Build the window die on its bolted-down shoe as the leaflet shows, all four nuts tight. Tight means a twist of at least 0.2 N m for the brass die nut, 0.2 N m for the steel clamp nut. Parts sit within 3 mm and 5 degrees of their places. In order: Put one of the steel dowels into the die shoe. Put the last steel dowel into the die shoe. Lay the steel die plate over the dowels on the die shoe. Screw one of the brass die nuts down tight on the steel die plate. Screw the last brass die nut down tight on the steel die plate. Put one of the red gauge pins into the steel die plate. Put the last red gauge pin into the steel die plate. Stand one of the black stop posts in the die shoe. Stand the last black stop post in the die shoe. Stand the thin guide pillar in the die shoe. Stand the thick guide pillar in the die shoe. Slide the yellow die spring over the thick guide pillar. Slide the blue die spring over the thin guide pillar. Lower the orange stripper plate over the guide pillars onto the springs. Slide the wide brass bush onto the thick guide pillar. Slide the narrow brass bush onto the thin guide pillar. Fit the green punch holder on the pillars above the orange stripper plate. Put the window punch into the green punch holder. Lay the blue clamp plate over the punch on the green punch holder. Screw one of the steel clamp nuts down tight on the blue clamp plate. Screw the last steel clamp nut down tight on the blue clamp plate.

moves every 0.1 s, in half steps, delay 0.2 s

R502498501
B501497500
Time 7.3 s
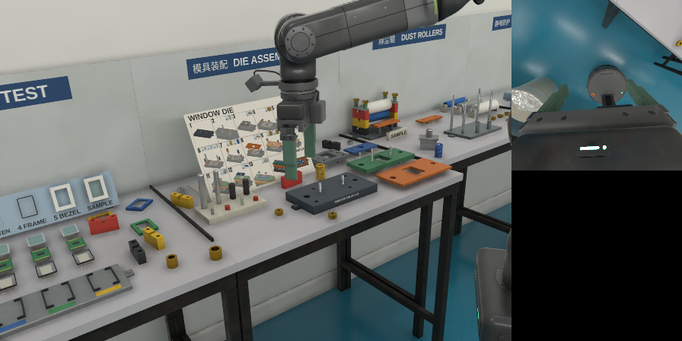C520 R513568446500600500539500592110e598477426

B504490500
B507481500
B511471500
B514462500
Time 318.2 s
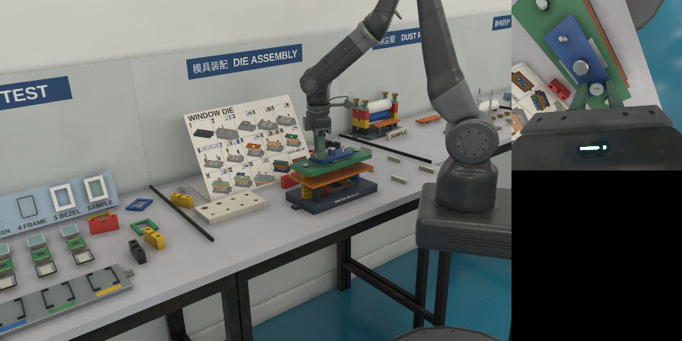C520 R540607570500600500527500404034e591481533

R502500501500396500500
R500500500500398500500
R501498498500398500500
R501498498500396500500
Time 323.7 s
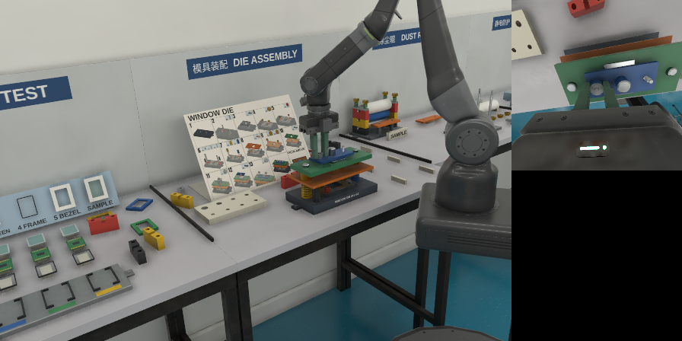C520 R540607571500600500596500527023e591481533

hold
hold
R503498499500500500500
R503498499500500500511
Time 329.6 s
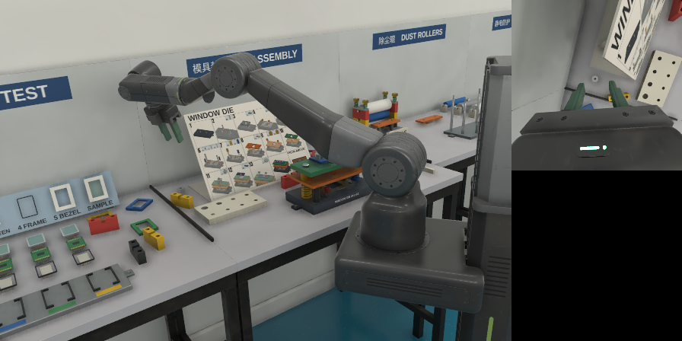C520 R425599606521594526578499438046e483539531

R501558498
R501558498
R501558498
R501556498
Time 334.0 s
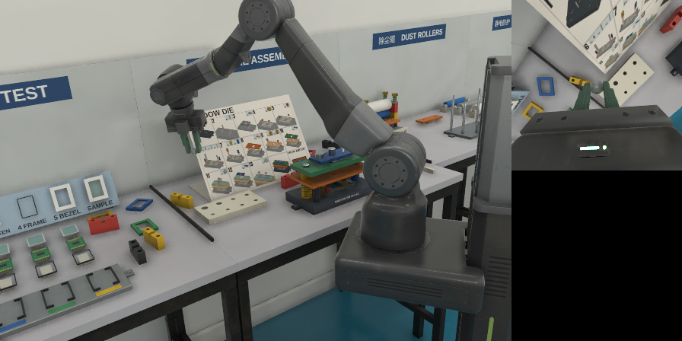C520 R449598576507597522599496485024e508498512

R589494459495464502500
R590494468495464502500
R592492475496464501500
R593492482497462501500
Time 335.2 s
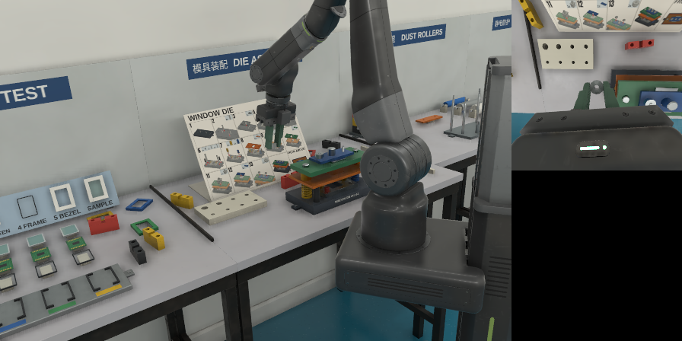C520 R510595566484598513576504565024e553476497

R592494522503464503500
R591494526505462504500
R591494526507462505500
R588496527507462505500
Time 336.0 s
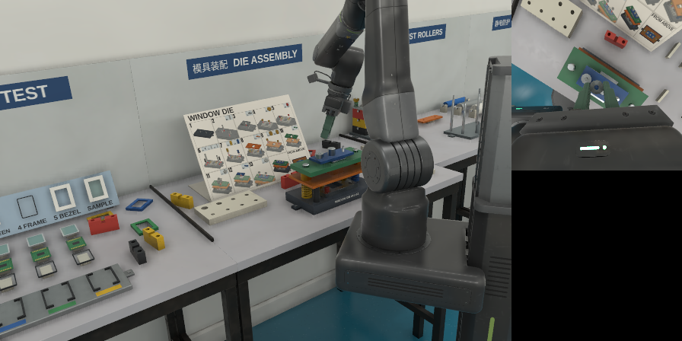C520 R549593578470595507530502595024e564476503

R543522517506482502500
R521522507502490501500
R506514502
hold
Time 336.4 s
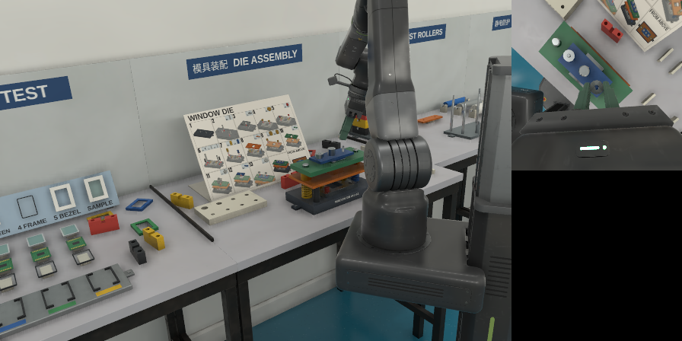C520 R560598582466594505516500599024e567479512

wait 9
R499500497
hold
hold
hold
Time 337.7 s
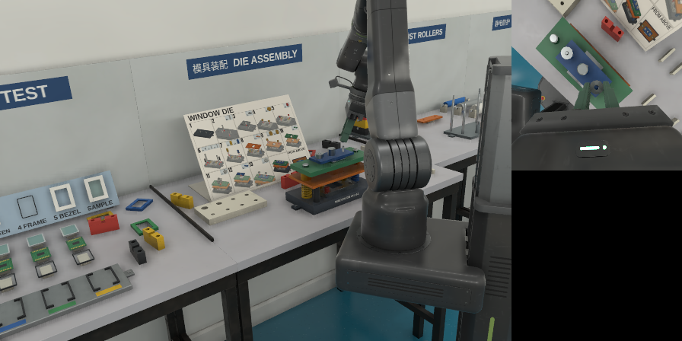C520 R560599582466594505515500599024e567479513

R500508500
R500516500
R500512500
hold
hold
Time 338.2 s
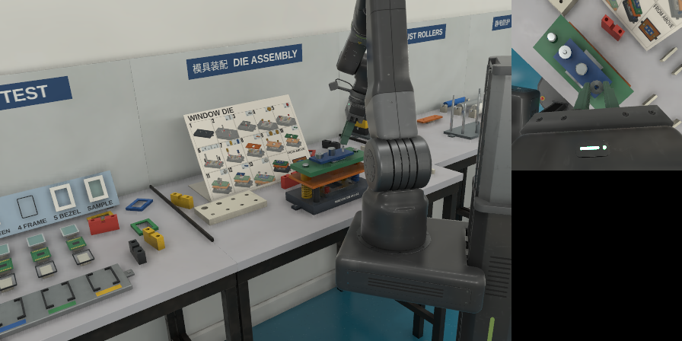C520 R560601582466594505515500599024e567480515

hold
R499500497
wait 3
R501508498
R501514498
R500510500
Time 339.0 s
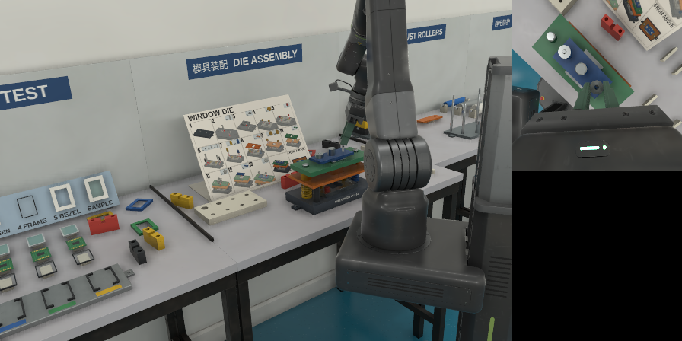C520 R560602582466594505515500599024e567480515

hold
hold
R498498499501500498500
R498490499
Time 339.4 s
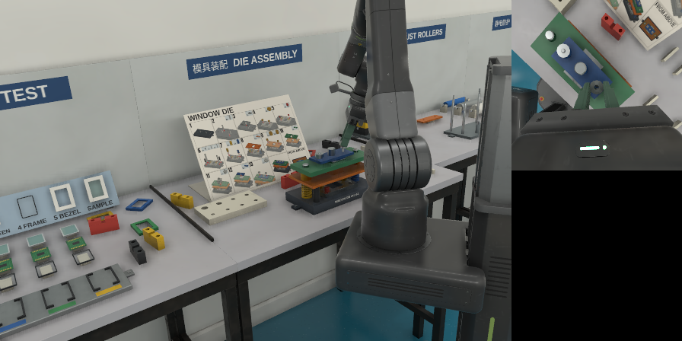C520 R560603582466594505515500599024e567480516

R499488497
hold
hold
hold
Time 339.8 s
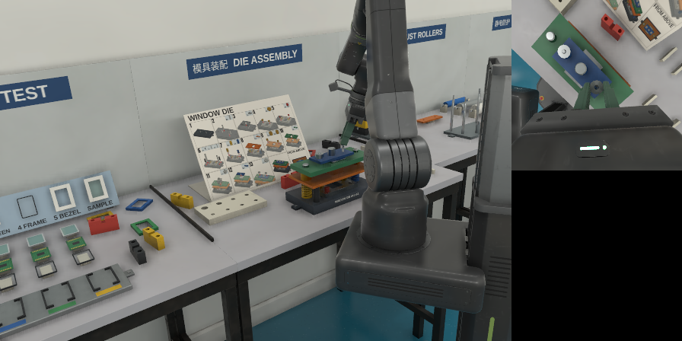C520 R560601582467594505515500599024e567479515

R499500497501500503500
R496500499
hold
R499500497
hold
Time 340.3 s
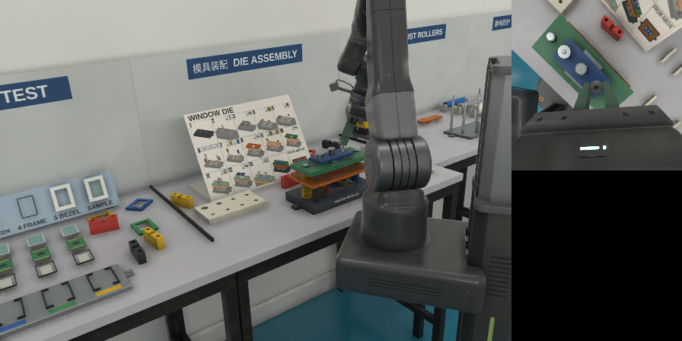C520 R559602583465594506515500599024e567480515

hold
hold
R498506499
R498514499
hold
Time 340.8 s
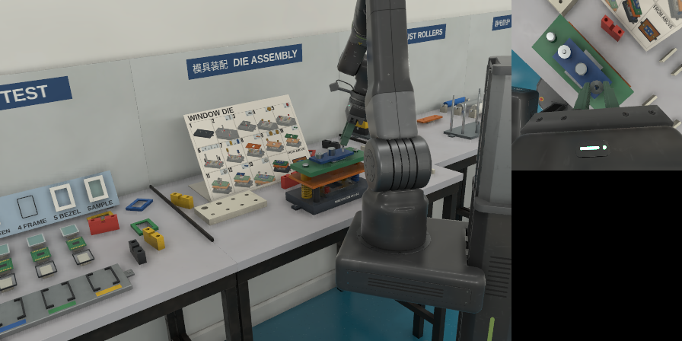C520 R560602582465594506515499599024e567480515

R499502497
hold
hold
R499508497
R499514497
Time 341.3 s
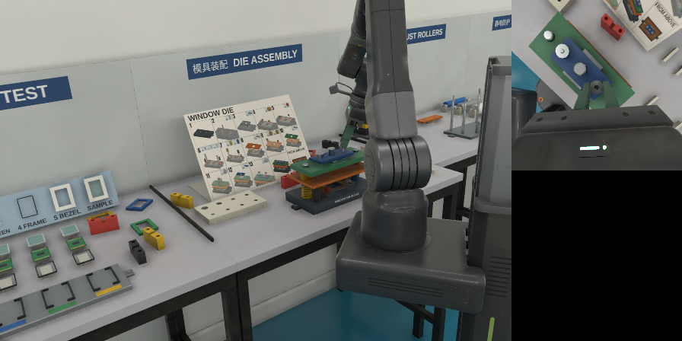C520 R560604583466594506515499599024e567480516

R499510497
hold
hold
R499500497500500500511
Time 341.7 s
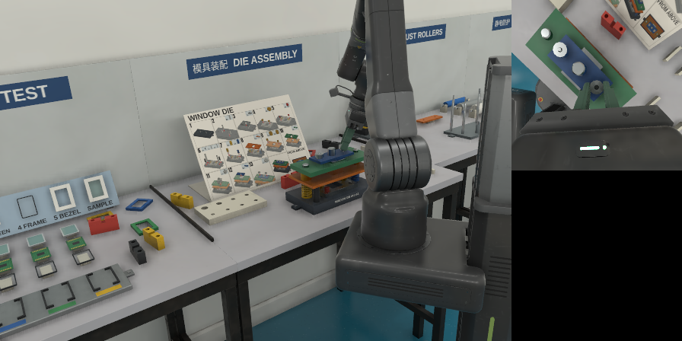C520 R560606583466594505515500599024e567481518

hold
hold
hold
hold
hold
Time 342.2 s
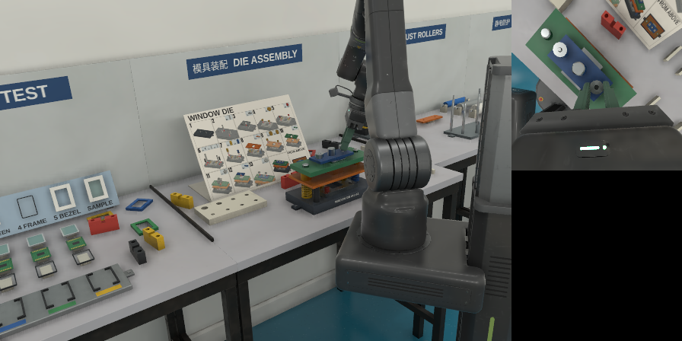C520 R560606582466594505515500599035e567481518

R500498500500498494500
R499500497500492481500
R499500497499488472500
R498500499498488470500
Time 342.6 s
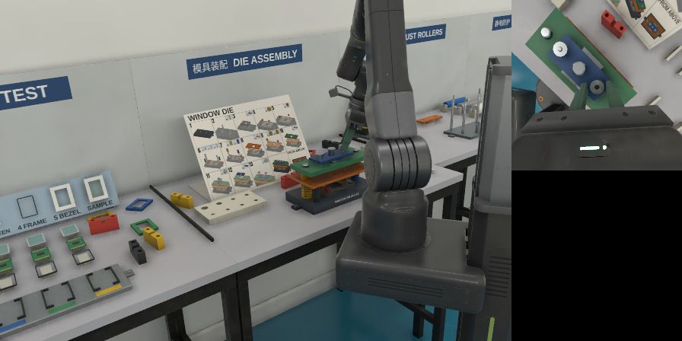C520 R560606582469595505514500599035e565481518

R500498500496488469500
R501498498496488469500
R501498498500470477500
R499500497502436488500
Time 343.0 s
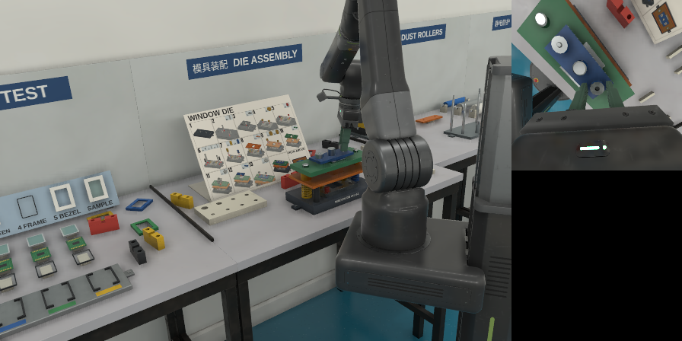C520 R560606582492600501504500600035e560481517

R499500497501412496500
R501500498500406500500
R501498498500406500500
R499498497500406500500
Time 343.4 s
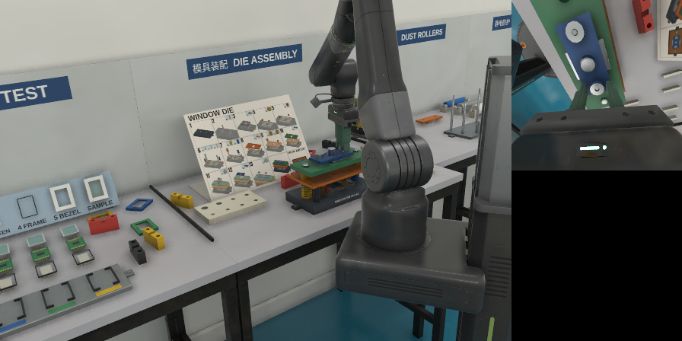C520 R560606582500600500454500589035e559481518

R499498497500404500500
R499500497500404500500
R501500498500428500500
R501500498500466500500
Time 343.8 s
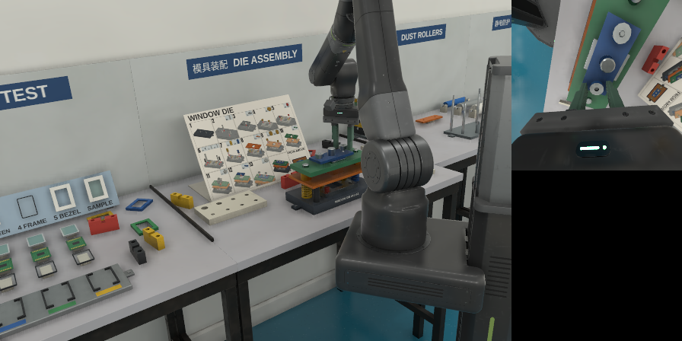C520 R560606583500600500407500536035e559481518

R499498497
hold
R499498496502500501466
hold
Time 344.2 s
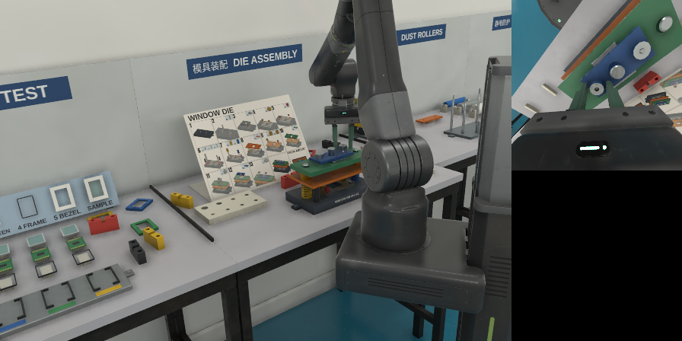C520 R560606582500600499401500513035e559481518

hold
hold
hold
hold
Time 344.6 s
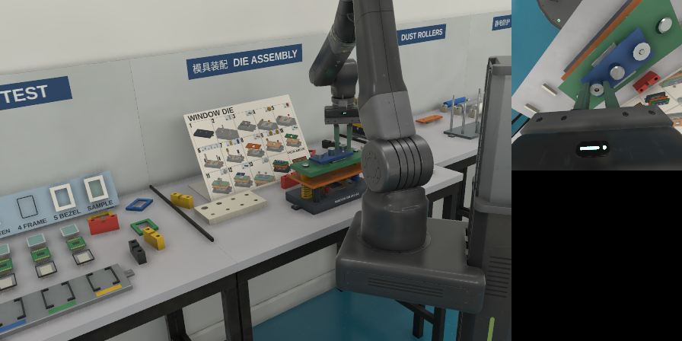C520 R560606582500600500401500513024e559481517

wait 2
R500500500500546500500
R500500500500590500500
R500500500500604500500
R500500500500606500500
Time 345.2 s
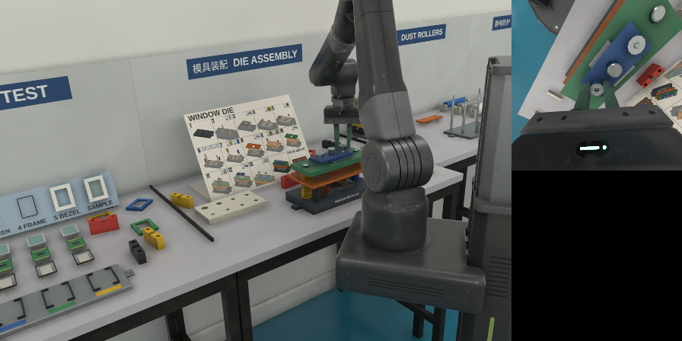C520 R559606582500600500410500544023e559481517

R501500498500608500500
R501500498500608500500
R503500499500608500500
R503500497500608500500
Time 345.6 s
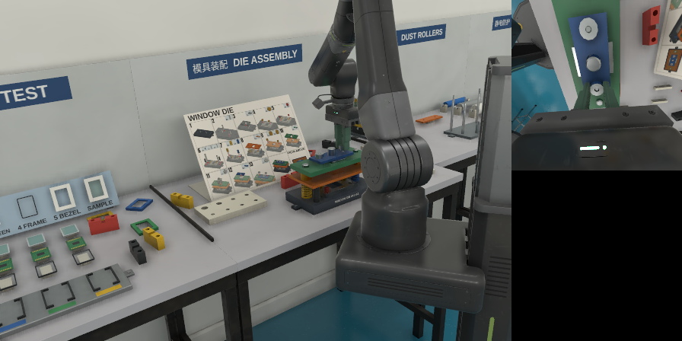C520 R559606582500600500470500595023e559481517

R503500497500608500500
R501500496500608500500
R501500496500606500500
R502500494500606500500
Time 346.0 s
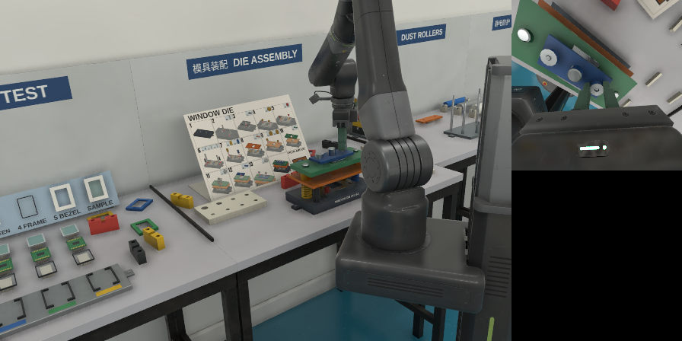C520 R559606583500600500549500587023e559481518

R502500494500608500500
R502500494500608500500
R500500494500608500500
R500500494500608500500
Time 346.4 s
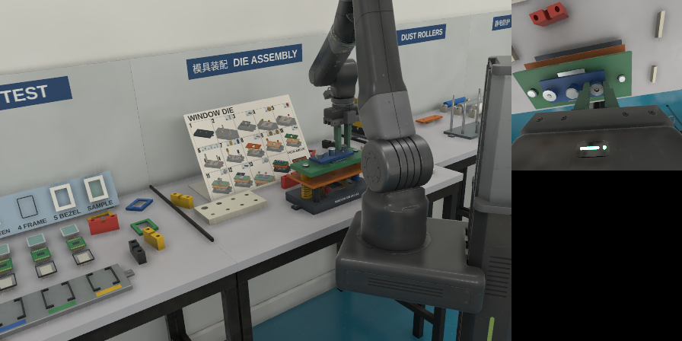C520 R560606583500600501597500525023e559481517

R500500494498608499500
R498500493498608499500
R498500493500606500500
R498500495500606500500
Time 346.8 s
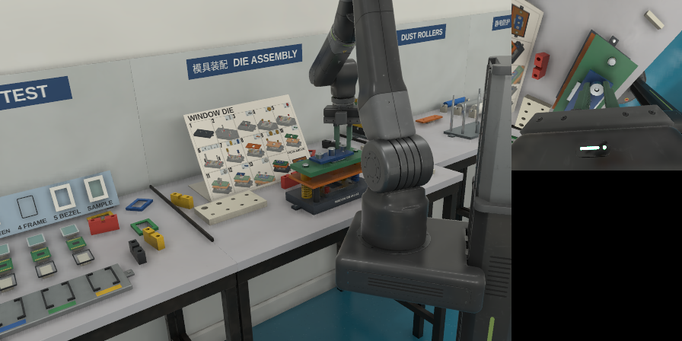C520 R560606583501600500584500446023e559481518

R498500495500608500500
R498500495500608500500
R497500497499608502500
R497500497499608502500
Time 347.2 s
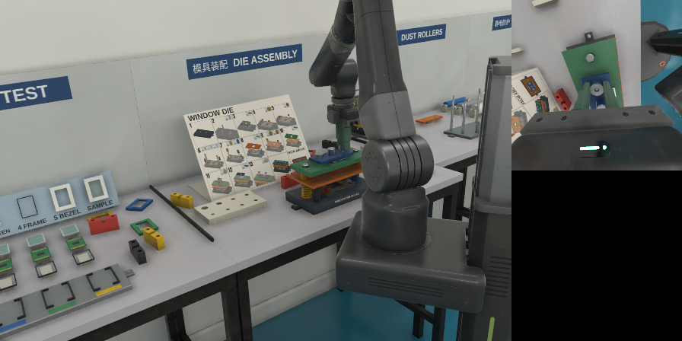C520 R560606583501600500519500402023e559481518

R497500497500608500500
R497500497500606500500
R496500499502606501500
R496500499502600501500
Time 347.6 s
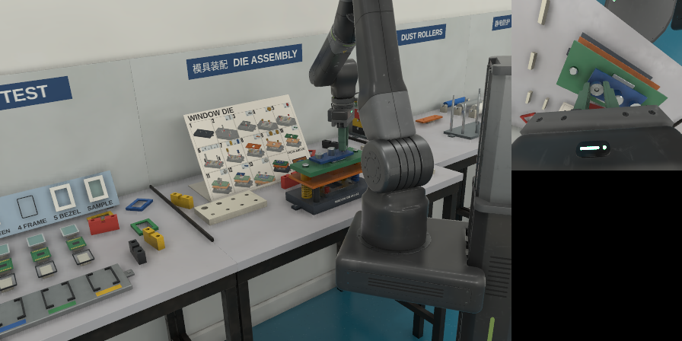C520 R560606582500600499442500418023e559481518

R496500499500564500500
hold
R498500499
hold
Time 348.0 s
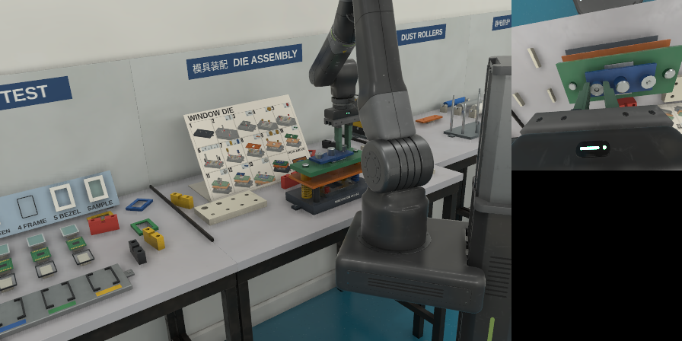C520 R560606582500600499411500454023e559481518

R498500499502500501511
hold
hold
hold
R499500497500494500500
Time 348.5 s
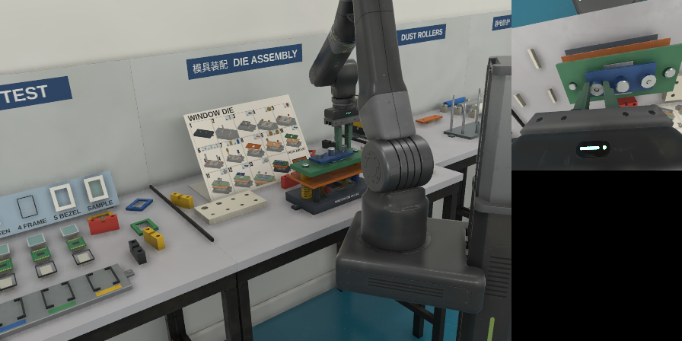C520 R560606582500600500411500455033e559481518

R499498497500456500500
R501498498500416500500
R501498498500400500500
R499500497500398500500
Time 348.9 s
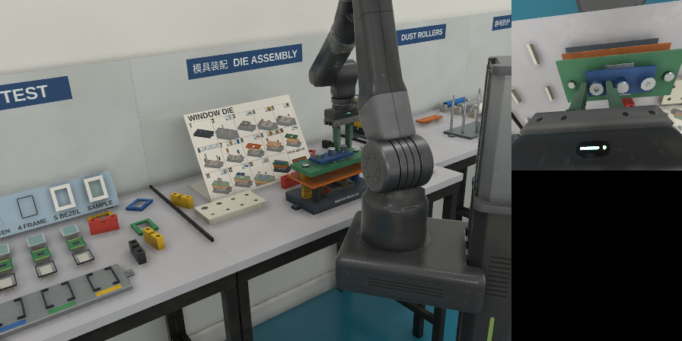C520 R560606582500600500424500435034e559481518

R499500497500398500500
R501500498500398500500
R501498498500398500500
R499498497500396500500
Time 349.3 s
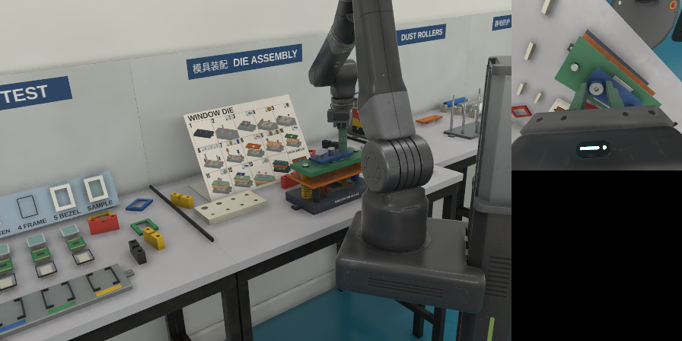C520 R560606582500600500491500400034e559481518

R499498497500396500500
R501500498500398500500
R501500498500398500500
R499498497500396500500
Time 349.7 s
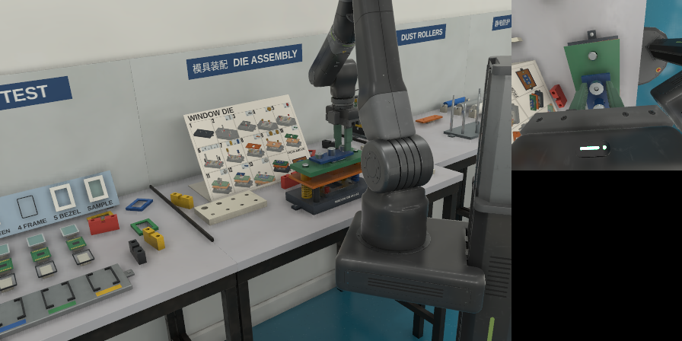C520 R560606582500600500564499423034e559481518

R499498497500396500500
R499498497500398500500
R501500498500398500500
R500500500500396500500
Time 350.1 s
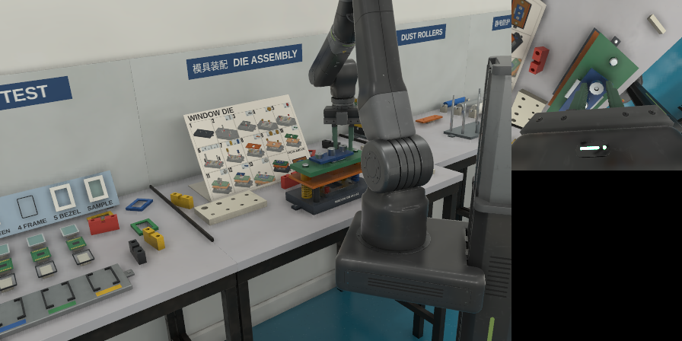C520 R560606582500600500600500491034e559481518

R498498499500396500500
R499498497500398500500
R499498497502398501500
R501500498502398501500
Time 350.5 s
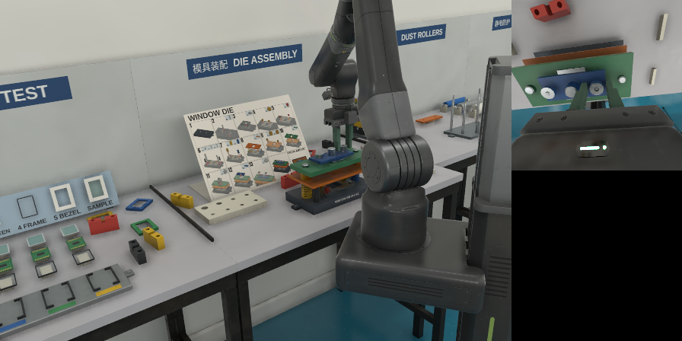C520 R560606583500600500577500564034e559481518

R501500498500398500500
R499498497500396500500
R499498497500396500500
R501498498501398498500
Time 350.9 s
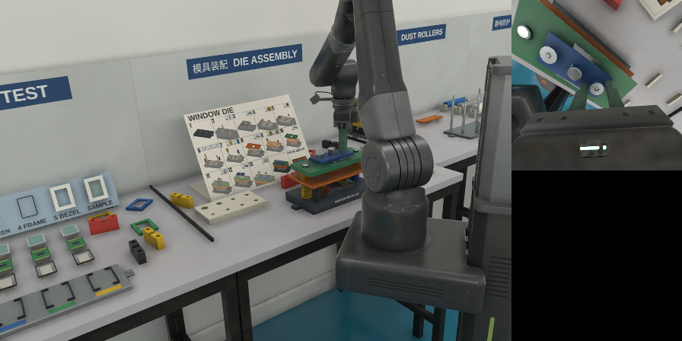C520 R560606582499600500509500600034e559481518

R501500498501398498500
R499500497500396500500
R499498497500396500500
R499498497500404500500
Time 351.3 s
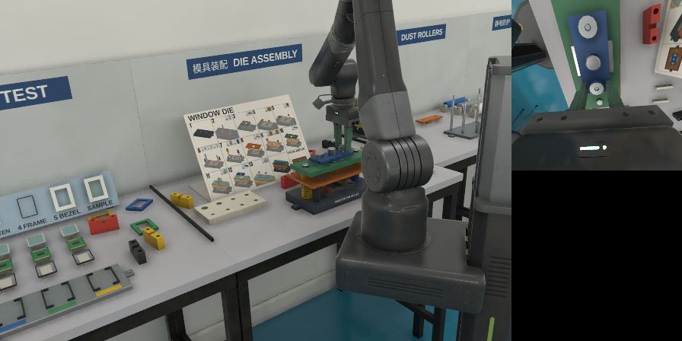C520 R560606582500600500436500577034e559481518

R499500497500442500500
R501500498502480501500
hold
R499498497500500500466
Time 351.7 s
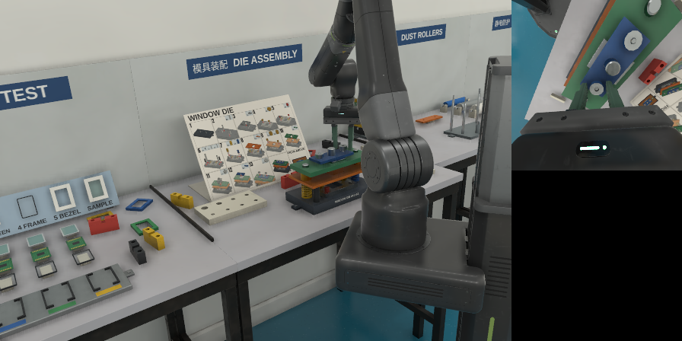C520 R560606582500600500405500531034e559481518

R499498497
hold
hold
hold
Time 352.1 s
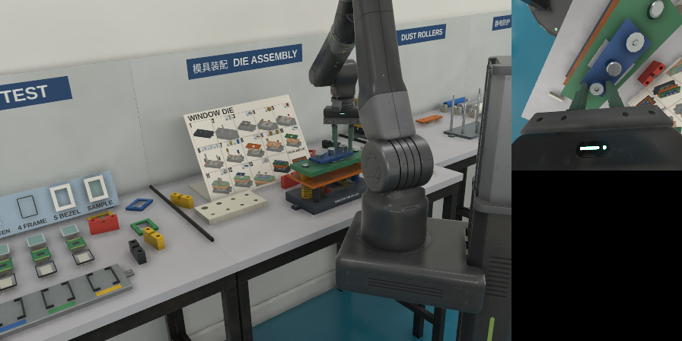C520 R560606582500600500405500531024e559481518

hold
R501500498500544500500
R501500498500588500500
R501500498500602500500
R501500498500602500500
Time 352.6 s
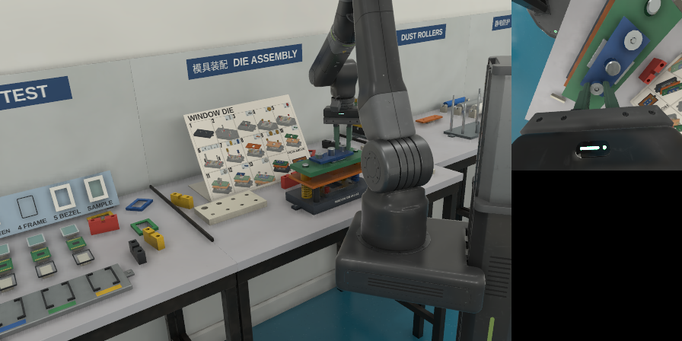C520 R560606582500600500414500552023e559481518

R501500498500604500500
R501500498500604500500
R501500498500602500500
R501500498500602500500
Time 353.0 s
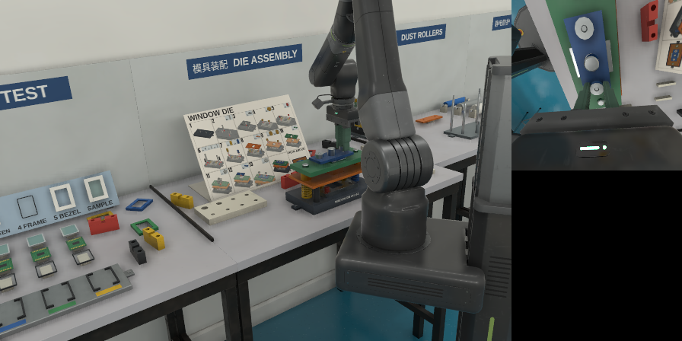C520 R560606582500600500476500597023e559481518

R501500498500604500500
R501500498500604500500
R501500496500604500500
R501500496500602500500
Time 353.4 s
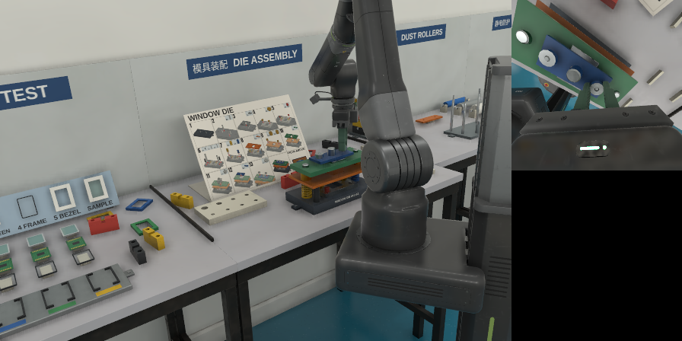C520 R560606583500600500552500586023e559481518

R501500496500602500500
R499500496500604500500
R499500496500604500500
R499500496500602500500
